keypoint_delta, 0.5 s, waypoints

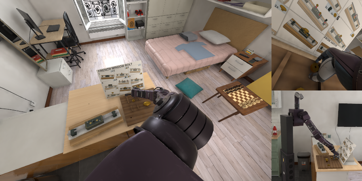R -13 780 496, 0 100 0, 4 0 100, 24, tips 13 14 105, 13 65 106, 5 36 63, -9 34 56, -18 33 50. Base. Head -48 55. Camera 810, 0 82 57, 100 0 0

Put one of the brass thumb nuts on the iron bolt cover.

R500500500501500514500500485t500509500i500488500m500500500r500500500l500500500 B500500500
